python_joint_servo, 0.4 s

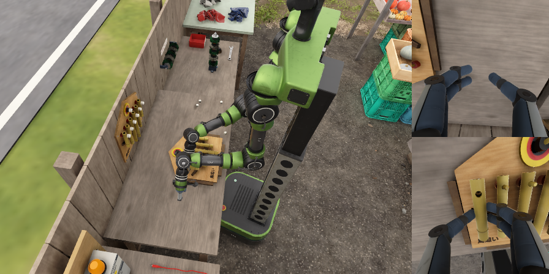R joints -53 24 58 33 -62 116, 380 248 874, 1 -5 -100, 28 -96 6, 16, tips 0 -16 144, 12 17 146, -12 17 146. L joints 29 -12 107 -39 -87 -102, 330 436 912, 0 0 -100, -30 95 0, 29, tips 0 24 145, 12 -23 146, -12 -22 146. Torso joints 773. Base. Camera -8 969 2225, 23 -57 -79, -90 -43 4
right.servo_j([-0.918, 0.412, 1.019, 0.577, -1.089, 2.022])
right.gripper.move(0.016)
right.move_thumb(0.000, -0.016, 0.144)
right.move_index(0.012, 0.017, 0.146)
right.move_middle(-0.012, 0.017, 0.146)
left.servo_j([0.500, -0.204, 1.874, -0.680, -1.519, -1.780])
left.gripper.move(0.029)
left.move_thumb(0.000, 0.024, 0.145)
left.move_index(0.012, -0.023, 0.146)
left.move_middle(-0.012, -0.022, 0.146)
torso.move(0.773)
base.move(0.000, 0.000, 0.000)

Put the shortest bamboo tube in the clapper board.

right.servo_j([-0.918, 0.428, 0.947, 0.592, -1.040, 1.992])
right.gripper.move(0.001)
right.move_thumb(0.000, -0.006, 0.141)
right.move_index(0.012, 0.009, 0.143)
right.move_middle(-0.012, 0.009, 0.144)
